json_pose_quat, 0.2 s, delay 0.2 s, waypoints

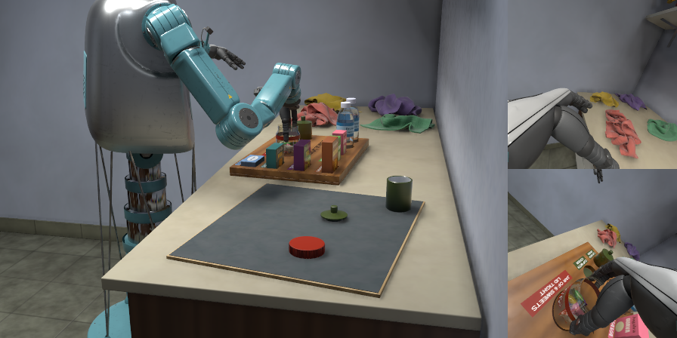R 436 -89 88, 2 3 -100, 52 85 3, 72, tips 15 0 125, 23 92 127, 6 80 126. L 429 430 247, 71 -41 -57, -50 -86 0, 96, tips 15 12 123, 21 -106 124, 4 -106 125. Base. Camera -186 -1720 484, 28 92 -28, 95 -30 -2
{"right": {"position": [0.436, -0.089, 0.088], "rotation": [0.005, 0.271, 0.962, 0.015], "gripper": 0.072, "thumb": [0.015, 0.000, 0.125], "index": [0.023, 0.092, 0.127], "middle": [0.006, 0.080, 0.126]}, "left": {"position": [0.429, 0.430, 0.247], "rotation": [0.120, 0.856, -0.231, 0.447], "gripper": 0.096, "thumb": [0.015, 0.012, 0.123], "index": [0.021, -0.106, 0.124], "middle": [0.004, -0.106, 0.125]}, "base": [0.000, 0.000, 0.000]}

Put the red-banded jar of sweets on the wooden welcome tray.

{"right": {"position": [0.436, -0.089, 0.076], "gripper": 0.057, "thumb": [0.014, 0.011, 0.126], "index": [0.024, 0.092, 0.127], "middle": [0.006, 0.069, 0.123]}, "left": {"rotation": [0.119, 0.857, -0.232, 0.444]}}
